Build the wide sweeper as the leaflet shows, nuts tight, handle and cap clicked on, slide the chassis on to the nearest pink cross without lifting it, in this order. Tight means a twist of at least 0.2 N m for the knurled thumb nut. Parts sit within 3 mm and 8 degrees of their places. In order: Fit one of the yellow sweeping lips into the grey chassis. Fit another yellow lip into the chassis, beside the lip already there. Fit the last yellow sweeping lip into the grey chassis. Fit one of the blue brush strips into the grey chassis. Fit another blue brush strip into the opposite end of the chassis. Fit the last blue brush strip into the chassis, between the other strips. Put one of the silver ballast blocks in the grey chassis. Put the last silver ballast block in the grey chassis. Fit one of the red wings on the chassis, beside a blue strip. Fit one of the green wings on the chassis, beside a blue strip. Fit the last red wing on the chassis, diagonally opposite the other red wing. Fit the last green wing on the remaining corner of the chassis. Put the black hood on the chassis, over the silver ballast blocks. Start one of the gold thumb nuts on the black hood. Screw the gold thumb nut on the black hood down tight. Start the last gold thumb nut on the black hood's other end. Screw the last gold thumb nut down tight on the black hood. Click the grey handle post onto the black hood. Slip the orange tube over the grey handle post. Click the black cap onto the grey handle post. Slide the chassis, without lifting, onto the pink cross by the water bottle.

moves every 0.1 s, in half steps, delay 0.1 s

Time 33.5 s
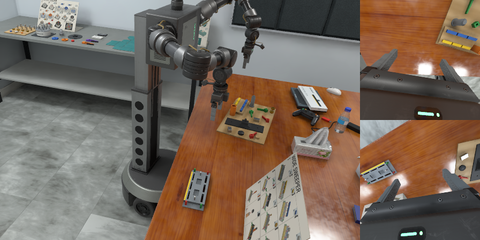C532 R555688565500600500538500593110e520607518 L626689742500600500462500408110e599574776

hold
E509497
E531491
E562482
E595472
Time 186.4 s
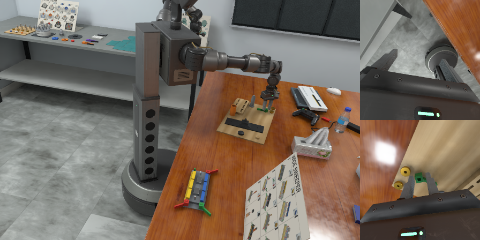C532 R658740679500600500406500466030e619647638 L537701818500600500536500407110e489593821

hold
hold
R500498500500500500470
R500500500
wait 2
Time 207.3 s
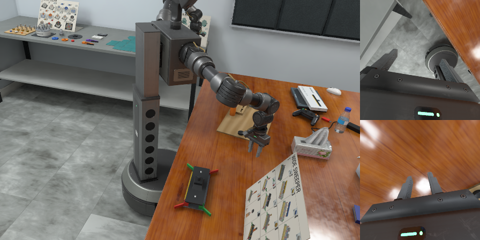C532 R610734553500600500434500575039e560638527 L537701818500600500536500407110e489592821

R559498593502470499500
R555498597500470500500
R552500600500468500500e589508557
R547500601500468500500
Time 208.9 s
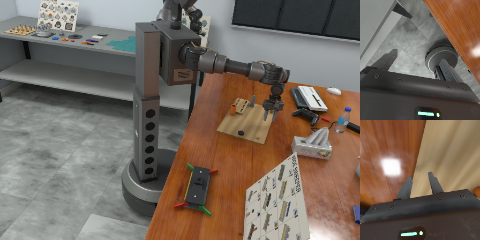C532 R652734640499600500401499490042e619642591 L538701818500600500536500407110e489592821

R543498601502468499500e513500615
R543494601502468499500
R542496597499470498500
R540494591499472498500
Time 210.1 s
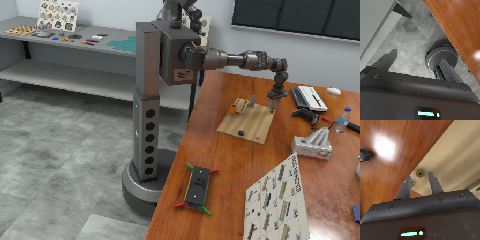C532 R667735677500600500412500452042e617646647 L537701818500600500536500407110e489592821

R499508498
R499520498
R499530498
R500532500
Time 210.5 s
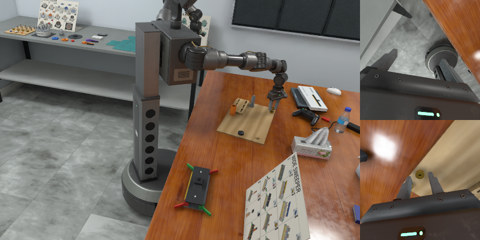C532 R667739677500600500412500452042e616649648 L537701818500600500536500407110e489592821

R501526502
R500522500
hold
hold
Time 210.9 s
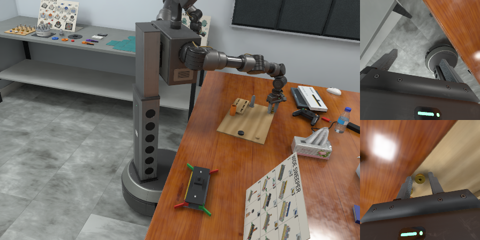C532 R667744677500600500412500452042e615652650 L537701818500600500536500407110e489592821

R500500500
R500500500500500500460
R500500500500500500460
R500500500500500500460
R500500500500500500460
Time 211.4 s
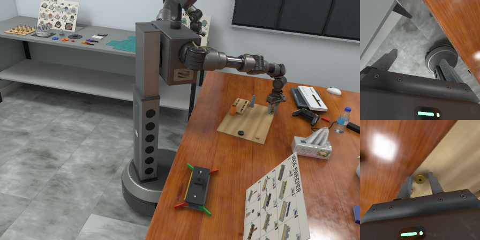C532 R667744677500600500412500452040e615653650 L537701818500600500536500407110e489592821

hold
hold
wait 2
R497484497
R494468489500498500500
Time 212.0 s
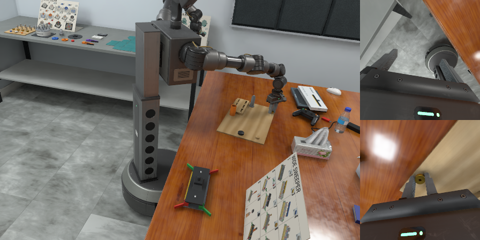C532 R667744677500600500412500452025e614653651 L537701818500600500536500407110e489592821

R487462464500494500500
R474464439501490502500
R465470415501484502500
R458478400501482502500
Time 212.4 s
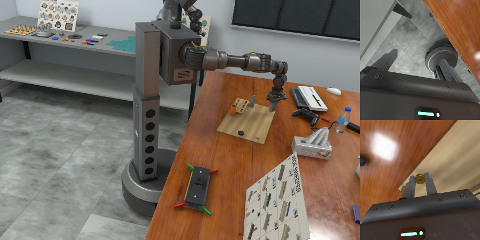C532 R664737671500600500414500449025e620644634 L537702818500600500536500407110e489592821

R456484397501482502500
R456486397500482500500
R455488395498480501500
R456490397500480503500
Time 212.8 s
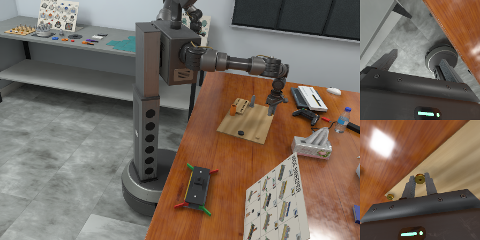C532 R654732646501600500423501436025e621638598 L537701818500600500536500407110e489592821

R456492397500482503500
R456492397500482500500e464482398
R455490395500482500500
R454490398500482503500
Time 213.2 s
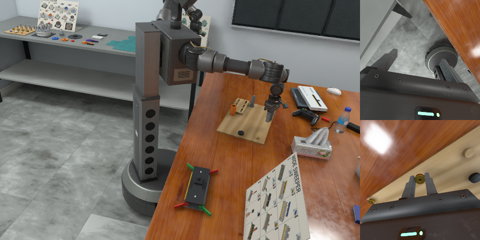C532 R645730624501600500433501426025e613634575 L537701818500600500536500407110e489592821

R456492397498482501500
R457494399500480500500
R456494397500480500500
R457494399500482500500
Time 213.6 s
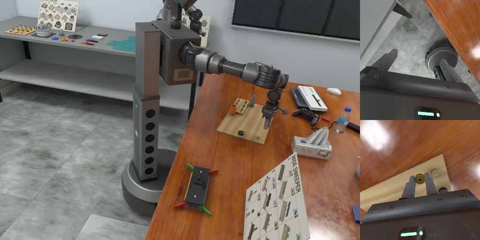C532 R636729605500600500443500418025e604634560 L537701818500600500536500407110e489592821

R456494397498482501500
R454494398498482501500
R454494398498482501500
R453494399500482500500
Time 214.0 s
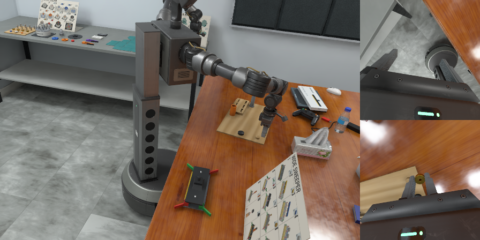C532 R625728580500600500456500410025e583636539 L537701818500600500536500407110e489592821

R450494402500482500500
R442494403500480500500
R440494409500480500500
R434496412498482501500
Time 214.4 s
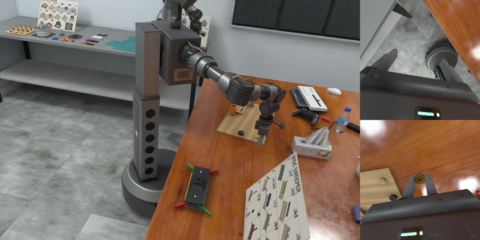C532 R614726559500600501470501405025e562640528 L537701818500600500536500407110e489592821

R430496413498482501500e405506468
R428496417500482500500e408490474
R424494418500482500500e408474479
R422494422500482500500e412456486
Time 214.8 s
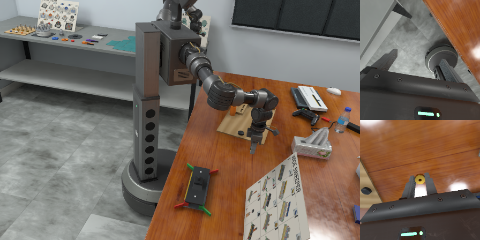C532 R601726542500600501481501402025e547640523 L537701818500600500536500407110e489592821

R419494421497482500500e421444494
R420494423497480500500e428446499
R420492426500480500500
R420494426502482499500
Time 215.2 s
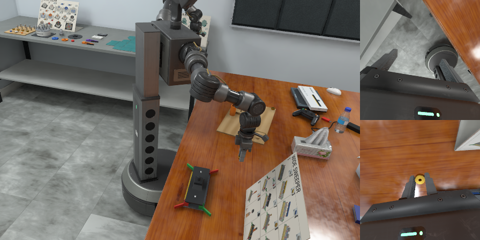C532 R584724525500600500496500400025e529630522 L537701818500600500536500407110e489592821

R419496424500482500500
R419496424500482500500e438482509
R419494424500482500500e443486509
R417496425500482500500e456486509
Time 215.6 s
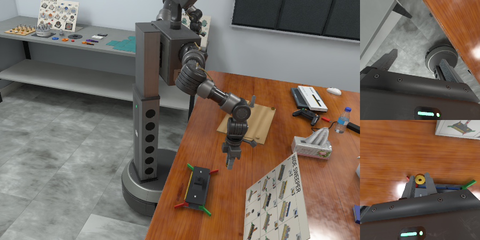C532 R564723507500600501511501401025e512623524 L537701818500600500536500407110e489592821

R418500427498482501500e468488508
R420506426498482501500
R420514426500480500500
R421522427499482498500
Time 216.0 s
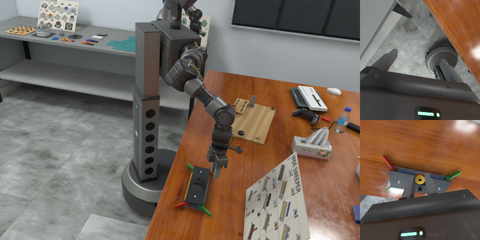C532 R546724491500600500525500403025e507622525 L537701818500600500536500407110e489592821

R427526431497484500500
R438528442498486501500
R459532461498490501500e506530495
R479532481500494500500e502532496
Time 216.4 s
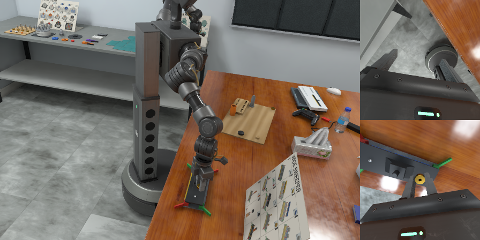C532 R533729478500600500535500406025e507625524 L537701818500600500536500407110e489592821

R495520494
hold
hold
hold
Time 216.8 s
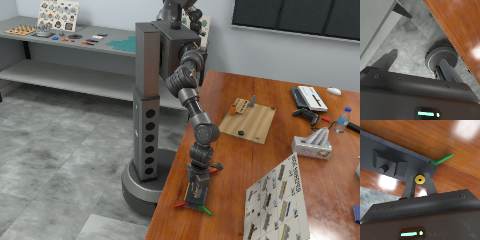C532 R530733475500600500538500407025e508629524 L537701818500600500536500407110e489592821

R498506501
R498512501
R500514500
R500512500
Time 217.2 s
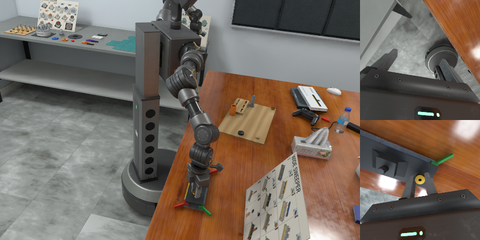C532 R530735476500600500538500407025e508630524 L537701818500600500536500407110e489592821

hold
hold
hold
R500502500500546500500
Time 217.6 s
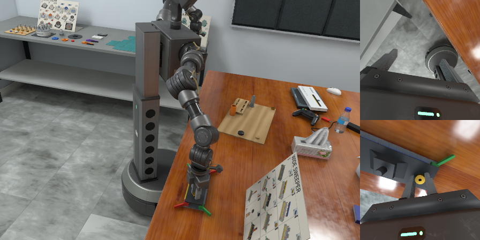C532 R530736476500600500537500407025e508631524 L537701818500600500536500407110e489592821

R500502500500592500500
R498502501500612500500
R498502501500614500500e480538503
R501502502500612500500
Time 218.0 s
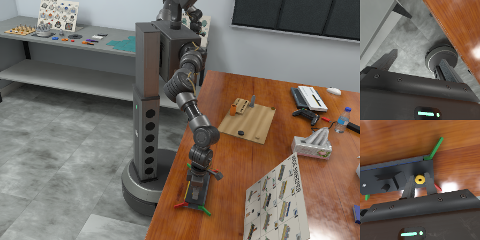C532 R530736476500600500465500406025e505637524 L537701818500600500536500407110e489592821

R501502502500612500500
R501502502500612500500
R501500502500612500500
R501500502500612500500e497512500
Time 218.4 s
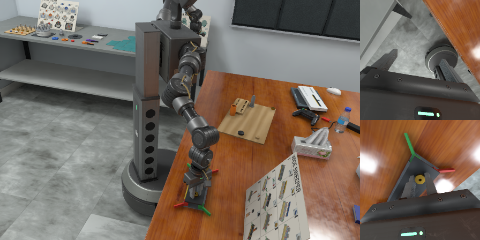C532 R530736476500600500407500463025e503643525 L537701818500600500536500407110e489592821

R501500502500612500500e502498496
R500500500500610500500e503494497
R501500502500612500500e500498500
R503500500500612500500e502502499
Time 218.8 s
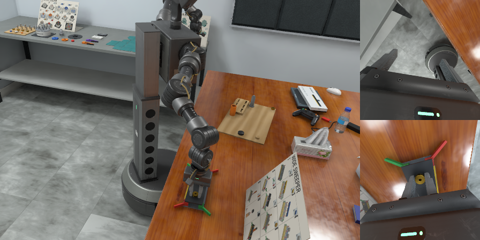C532 R530736476500600500411500545025e503643525 L537701818500600500536500407110e489592821

R502500499500610500500e503500500
R502500499500610500500e501504502
R500500500500612500500e500500500
R500500500500614500500e500500500
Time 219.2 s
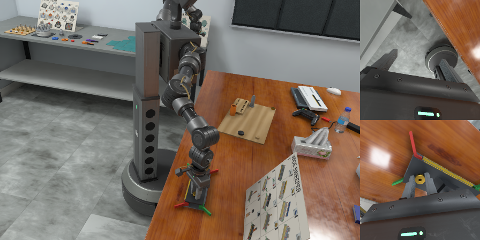C532 R530736476500600500463500593025e503643525 L537701818500600500536500407110e489592821

R500500500500610500500e502498499
R500500500500612500500e502498499
R500500500500612500500e500500500
R500500500500612500500e500500500
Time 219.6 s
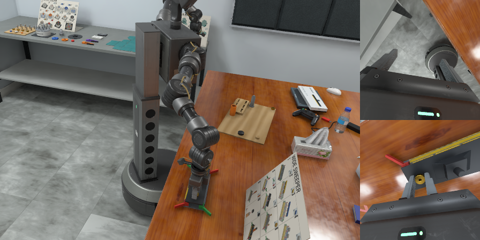C532 R530736476500600500543500590025e503643525 L537701818500600500536500407110e489592821

R500500500500612500500e500502500
R499500498500612500500e500504500
R499500498500612500500e502500499
R499500498500610500500e502498499
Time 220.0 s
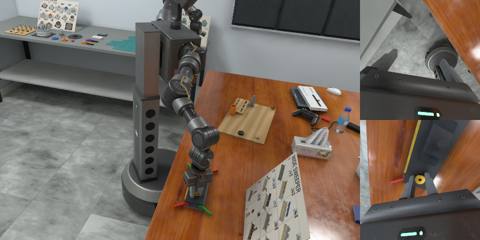C532 R530736476500600500596500528025e503644525 L537701818500600500536500407110e489592821

R500500500500610500500
R499500498498610501500e495518504
R500500500500606500510
R500500500500566500509
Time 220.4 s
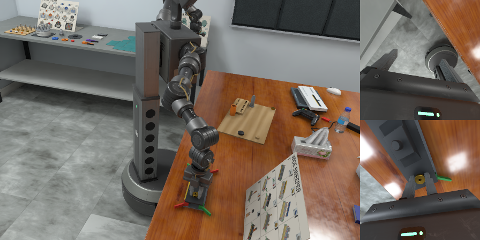C532 R530736476500600500586500449025e503645525 L537701818500600500536500407110e489592821

hold
hold
R500500500500492500500
R500500500500454500500
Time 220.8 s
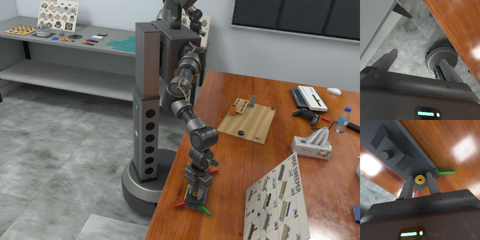C532 R530736476500600500575500434034e502647525 L537701818500600500536500407110e489592821

R500500500500412500500
R500498500500394500500
R500498500500390500500
R500500500500392500500
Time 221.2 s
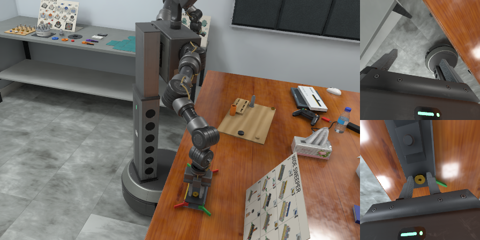C532 R530736476500600500600500491034e503643525 L537701818500600500536500407110e489592821

R500500500500390500500
R500500500500390500500
R500500500500388500500
R500500500500390500500
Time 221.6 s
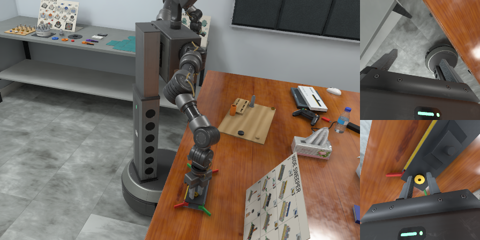C532 R530736476500600500574500567034e505637524 L537701818500600500536500407110e489592821

R500498500500390500500
R500498500500390500500
R500500500500390500500
R500500500500390500500
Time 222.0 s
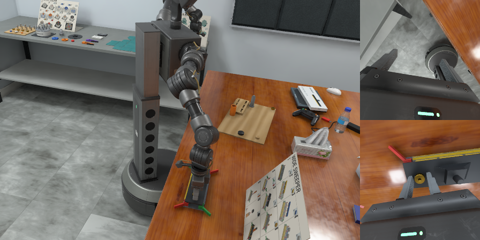C532 R530736476499600500501500600034e509630523 L537701818500600500536500407110e489592821

R500500500502392499500
R498500501500390500500
R500500500499392498500
R500498500499392498500
